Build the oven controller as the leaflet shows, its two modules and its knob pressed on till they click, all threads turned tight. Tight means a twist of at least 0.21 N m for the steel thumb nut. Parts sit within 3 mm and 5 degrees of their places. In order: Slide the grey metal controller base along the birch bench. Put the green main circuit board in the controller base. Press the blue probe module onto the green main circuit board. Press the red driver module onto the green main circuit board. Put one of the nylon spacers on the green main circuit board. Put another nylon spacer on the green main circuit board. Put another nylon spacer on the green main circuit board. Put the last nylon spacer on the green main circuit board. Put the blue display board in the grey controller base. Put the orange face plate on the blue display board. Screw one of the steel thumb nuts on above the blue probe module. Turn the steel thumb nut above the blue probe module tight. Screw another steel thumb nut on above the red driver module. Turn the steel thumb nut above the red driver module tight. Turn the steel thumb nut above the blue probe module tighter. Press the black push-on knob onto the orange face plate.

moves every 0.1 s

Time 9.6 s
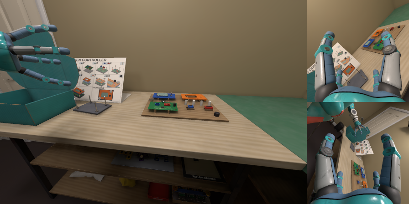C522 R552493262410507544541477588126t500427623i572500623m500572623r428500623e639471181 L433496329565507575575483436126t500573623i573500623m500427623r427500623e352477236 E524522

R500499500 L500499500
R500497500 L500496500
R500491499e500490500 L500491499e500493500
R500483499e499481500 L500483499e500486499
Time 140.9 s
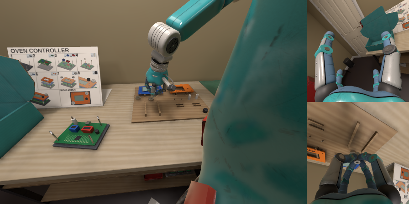C536 R499556348488595528404482520009t500488622i510500622m500510623r488500622e562469358 L387492184439507579577483561126t500573623i573500623m500427623r427500623e461472085 E445536

R454495475497482499500e459510505
R455496475498481499500e458511502
R455496475498482499500i487499492m499485491r515499492e459511500
R455497475498482500500i487499492m499485491r515499492e460509498
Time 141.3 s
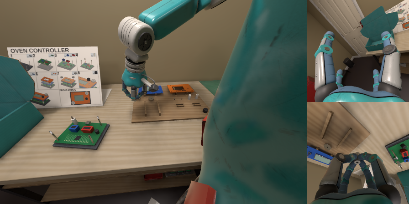C536 R479555337484597520401485494009t500488622i510500622m500510623r488500622e544473359 L387492184439507579577483561126t500573623i573500623m500427623r427500623e461472085 E445536

R455497476498482500500i487499492m499485491r515499492
R455498475498482500500i487498493m499486492r515498492
R454498475498482500500t500511494i487498493m499486492r515498492
R453498475499482500500i487498493m499486492r515498492
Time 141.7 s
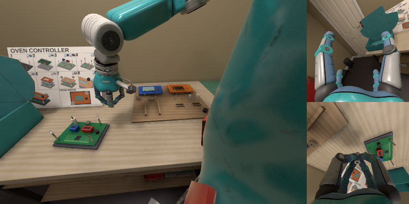C536 R459554326480597512407485468009t500488622i510500622m500510623r488500622e526476356 L387492184439507579577483561126t500573623i573500623m500427623r427500623e461472085 E445536

R453498474499483500500i487498493m499486492r515498492
R454500474498484500500i487498492m499486492r515498492
R454500475498485500500i486498492m499486492r515498492
R454501475499487500500i486498492m499486492r514498492e458505474
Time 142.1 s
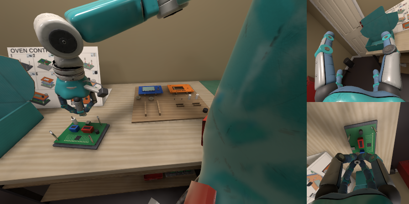C536 R438555314478598505417484446009t500488622i510500622m500510623r488500622e508480348 L387492184439507579577483561126t500573623i573500623m500427623r427500623e461472085 E445536

R454501475500488499500i487498493m499486492r515498492e459504471
R459503477500490500500i487498493m499486492r515498492e466506472
R467504481499493501500i487498493m499486492r515498492
R479506488500496501500i487498492m499486492r515498492
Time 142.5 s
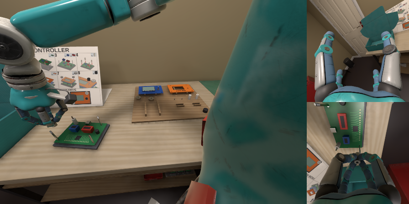C536 R421557305478598501426484435009t500488622i510500622m500510623r488500622e493482336 L387492184439507579577483561126t500573623i573500623m500427623r427500623e461472085 E445536

R489507494500498500500i487498492m499486492r514498492
R496505498500499500500i487497492m499486492r514497492
Ri487497493m499486492r515497492
Ri487497493m499486492r515497492
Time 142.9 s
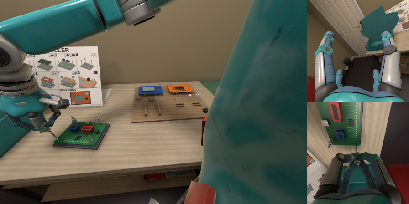C536 R418559303478598500427484433009t500488622i510500622m500510623r488500622e491484333 L387492184439507579577483561126t500573623i573500623m500427623r427500623e461472085 E445536

Ri487497493m499486492r515497492
Ri487497493m499486492r515497492
Ri487497493m499486492r515497492
Ri487497492m499486492r515497491
